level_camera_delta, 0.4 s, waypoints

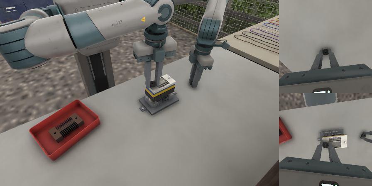R 45 387 450, 0 100 0, 95 0 31, 25. L 255 496 579, 0 100 0, 13 0 -99, 25. Base. Camera 512, -1 70 72, 100 1 0

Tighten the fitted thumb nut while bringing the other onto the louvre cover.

R500501499500624500487 L500500500500500500488 B500500500
